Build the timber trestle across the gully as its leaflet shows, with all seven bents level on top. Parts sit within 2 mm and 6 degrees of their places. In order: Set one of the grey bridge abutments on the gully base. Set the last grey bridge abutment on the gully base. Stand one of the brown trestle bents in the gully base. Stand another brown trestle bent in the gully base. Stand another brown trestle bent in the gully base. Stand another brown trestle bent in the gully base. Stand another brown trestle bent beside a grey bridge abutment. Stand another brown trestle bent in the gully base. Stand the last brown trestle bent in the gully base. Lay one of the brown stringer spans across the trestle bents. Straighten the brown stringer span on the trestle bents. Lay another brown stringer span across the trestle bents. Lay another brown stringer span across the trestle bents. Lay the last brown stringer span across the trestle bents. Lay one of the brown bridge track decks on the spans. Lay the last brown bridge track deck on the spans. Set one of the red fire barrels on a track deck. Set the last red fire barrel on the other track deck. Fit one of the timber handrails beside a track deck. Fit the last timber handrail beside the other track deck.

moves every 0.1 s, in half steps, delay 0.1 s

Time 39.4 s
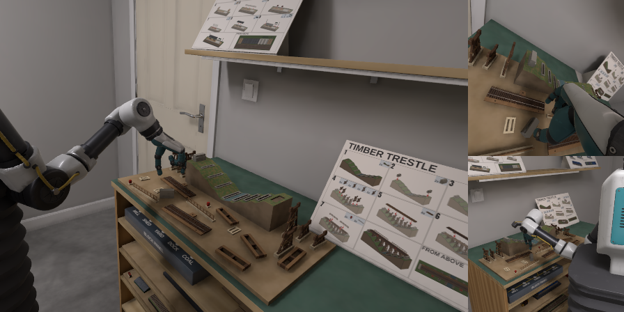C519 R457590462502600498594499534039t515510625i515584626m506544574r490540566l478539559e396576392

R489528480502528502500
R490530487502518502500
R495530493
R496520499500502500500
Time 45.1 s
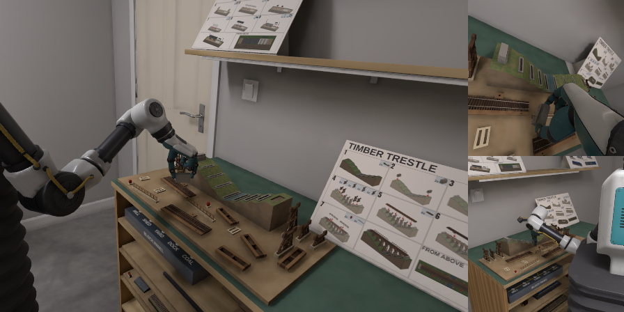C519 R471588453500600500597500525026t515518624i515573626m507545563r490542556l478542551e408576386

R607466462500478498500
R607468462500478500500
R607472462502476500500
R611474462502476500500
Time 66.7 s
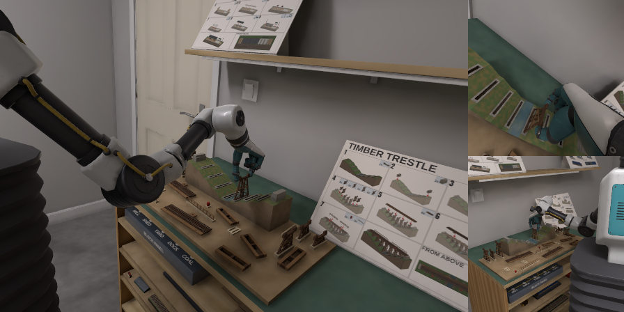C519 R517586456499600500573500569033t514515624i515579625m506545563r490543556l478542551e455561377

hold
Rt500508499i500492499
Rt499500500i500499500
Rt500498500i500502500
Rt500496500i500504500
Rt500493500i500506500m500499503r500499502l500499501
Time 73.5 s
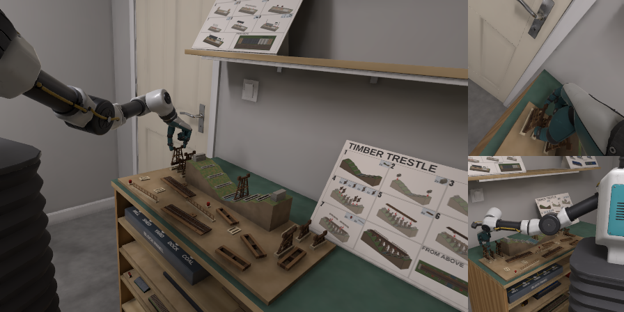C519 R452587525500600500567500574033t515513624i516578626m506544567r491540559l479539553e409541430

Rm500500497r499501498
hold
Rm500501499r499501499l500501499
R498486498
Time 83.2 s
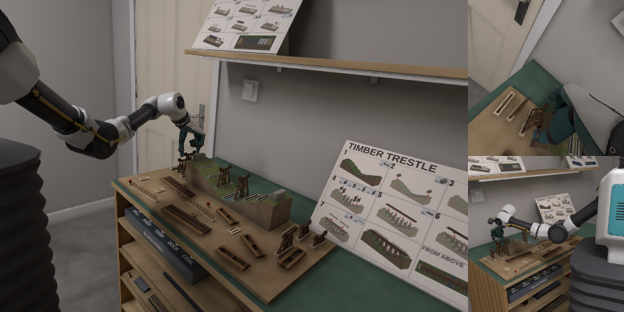C519 R466588509500600500566500575043t515507624i515586626m506544574r490540566l479539560e415554420

Rt500505500i500496500
hold
Rt500505500i500496500
Rt500504500i500496500
Ri500496500
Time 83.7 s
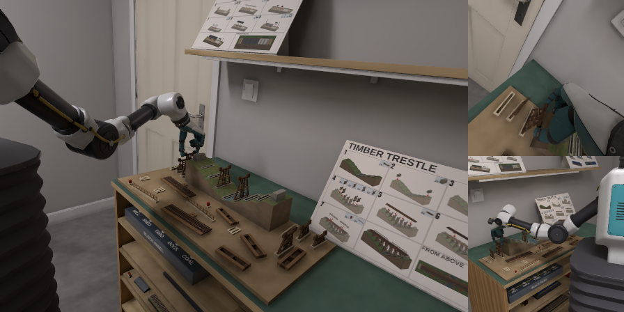C519 R466588509500600500566500575036t515512624i515582626m506544574r490540566l479539560e415554420

Rt500503500i500495500
Rt500504500m500500499r500500499
Rt501509499i501491499m500500497r500500497l500500498
R498494498t501515498i501486498l501500497
R498486498t501514498m500500497r500500497
R498474500t501516498i501485498m500500497r500500497l501501497
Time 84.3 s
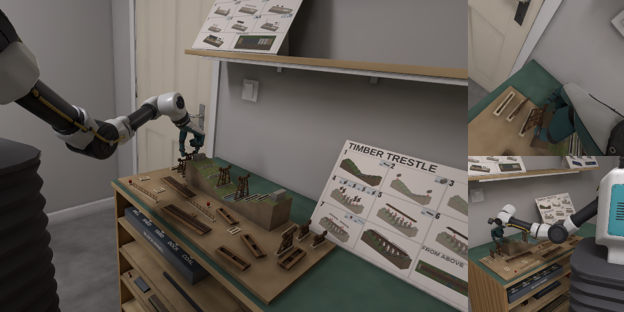C519 R466587509500600500566500575033t515514624i515579626m506544572r490540564l479539558e415554420

R498460500m500500497r500500497
R496456499m500500497r500500497l500500498
R496466499m500500497r500500497l500500498
hold
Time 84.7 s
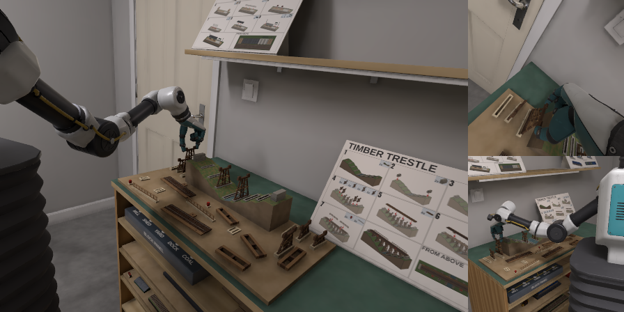C519 R466582509500600500566500575032t515514624i515579626m506544568r490540560l479540555e415552421

Rm500500497r500501498l500501498
R498496498
hold
R498486498m500501498r499501499l500501499
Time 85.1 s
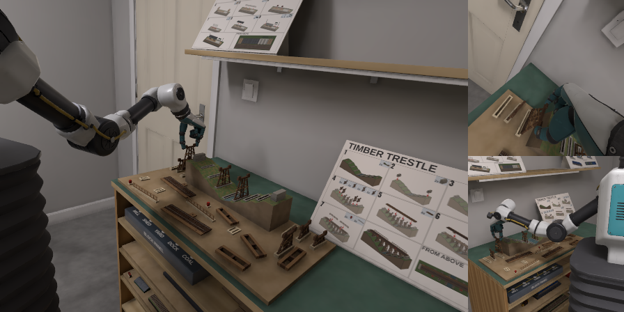C519 R466580509500600500566500575032t515514624i515579626m506544565r490541558l479540552e415552422

R498468498
R500440498
R501418496r500501499l500501499
R515406479500502500500
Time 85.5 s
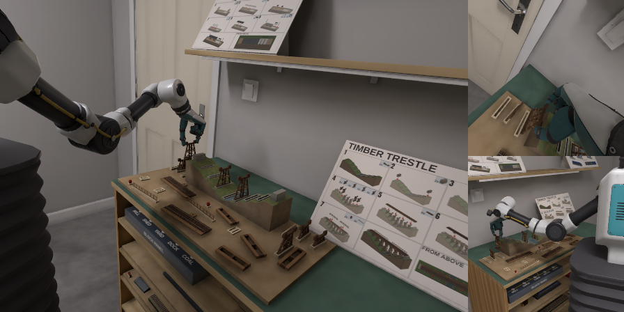C519 R466575509500600500566500575033t515514624i515579626m506545563r490542557l478541552e416551423

R536406458
R557418436500504500500
R569434424
R576454417500504500500
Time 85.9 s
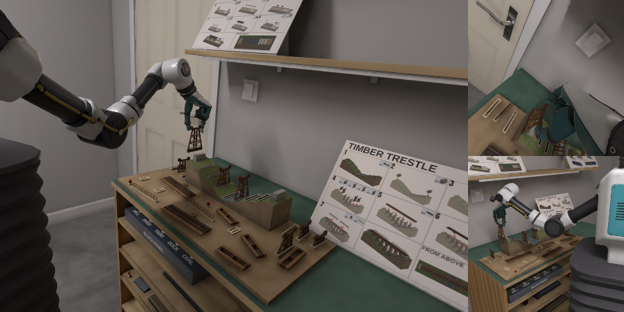C519 R473558502500600500567500574033t515514624i515579626m506545563r490542556l478542551e421548423

R579466412
R579482410498504500500
R579494410498504500500
R577512415500504500500
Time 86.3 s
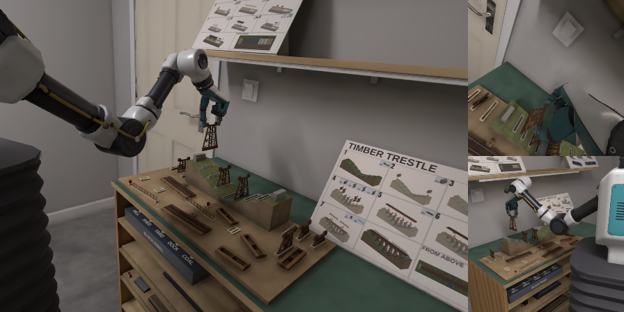C519 R489552486500600500569500572033t515514624i515579625m506545563r490542556l478542551e435550415

R578532417500504500500
R567556424
R555578436500504500500
R536592458
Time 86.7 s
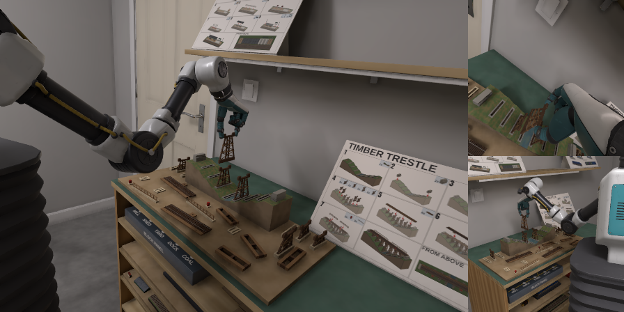C519 R504558470500600500571500571033t515514624i515579625m506545563r490542556l478542551e449555399

R517598479
R505586491
R498566498
R498538498
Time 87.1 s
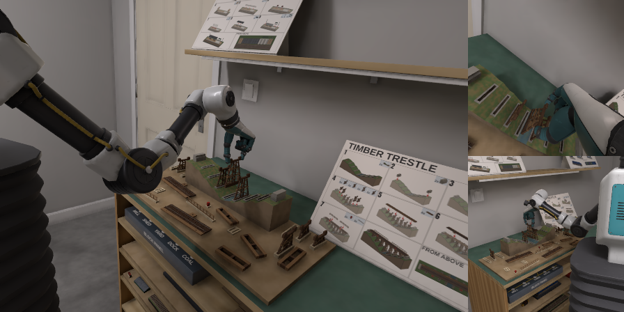C519 R509576464500600500572500570033t515514624i515579626m506545563r490542556l478542551e450561387

R498514498t500515498r500501500
hold
R498496498
hold
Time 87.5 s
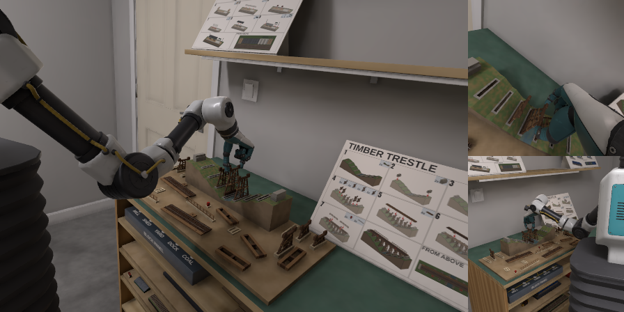C519 R509582464500600500572500570033t514514624i515579625m506545563r490543556l478542551e449562386

hold
hold
hold
hold
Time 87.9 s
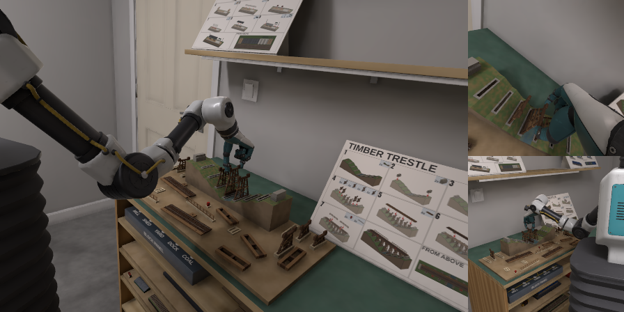C519 R509582464500600500572500570033t514514624i515579625m506545563r490543556l478542551e449562386

hold
R498498500500502500500
R498502500
R496504501
R496504499
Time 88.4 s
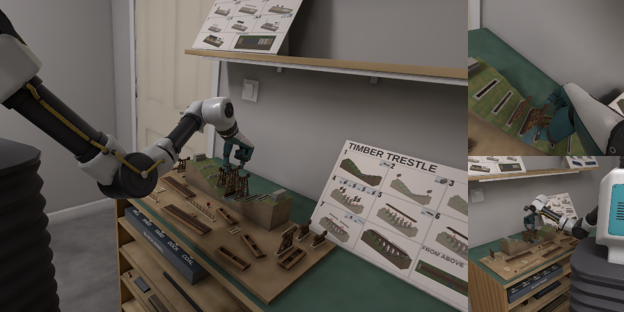C519 R509582464500600500572500569033t514514624i515579625m506545563r490543556l478542551e449562386

R498502498
R498502498
R498502498
R498502498
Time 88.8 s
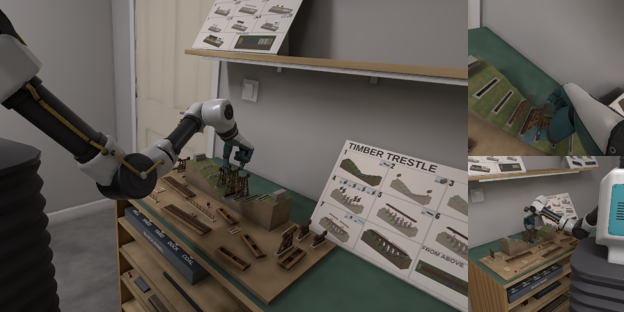C519 R509584464500600500572500569033t514514624i515579626m506545563r490543556l478542551e448563386

R498502498
R496504499
R496506499
hold
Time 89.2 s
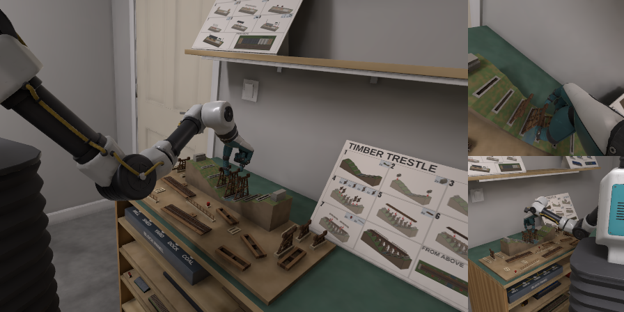C519 R509585464500600500572500569033t514514624i515579625m506545563r490543556l478542551e448563385

R498500500
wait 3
Rt501508499i501492499
Rt500499500i500499500
Rt500498500i500502500
Rt500496500i500504500
Rt500494500i500507500m500499503r500499502l500499501
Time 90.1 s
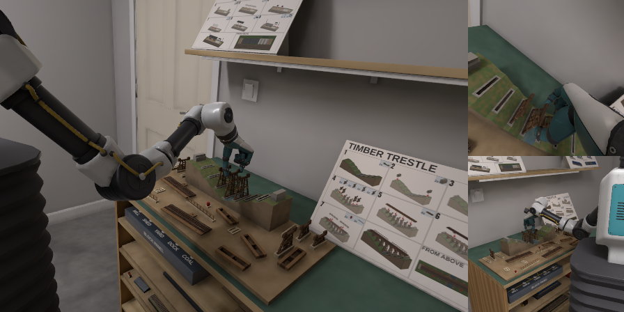C519 R509586464500600500572500569035t514512624i515580625m506545563r490543556l478542551e448563385

Ri500505500m500499507r500500504l501497503
Rt501498500m500498507r500499504l500499503
Rm500500506r500497504l500500504
Rm500500505r500497504l501499505
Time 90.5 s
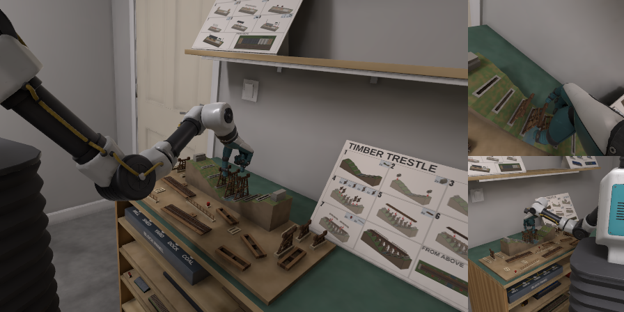C519 R509586464500600500572500569043t514507624i515586625m506543569r490542560l478540553e448563385

R498494498r500498503l501500503
Rr500500502l500500502
Rr500500502l500500502
R498486498
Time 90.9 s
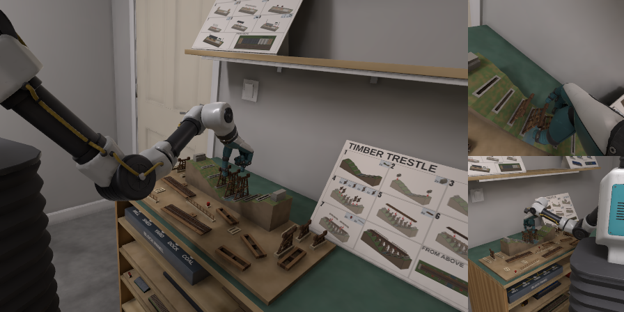C519 R509586464500600500572500569043t515507624i515586625m506543574r490539564l478540558e448563385

R498468498r500501501
R503452493t500498500i500502500r500501501
R514446484
R533454464
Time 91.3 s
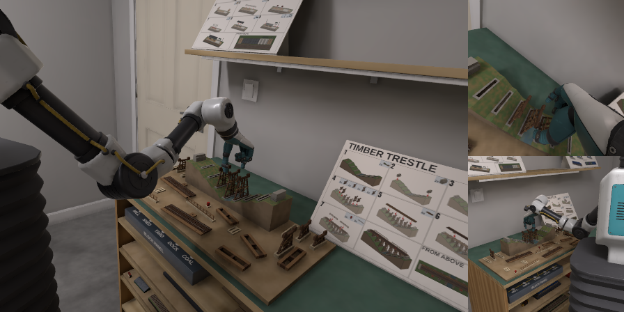C519 R509581464500600500572500569043t515507624i515587626m506543574r490540566l478540559e449562386

R555466440500498500500
R575480423
R585490413500498500500
R585500411500498500500
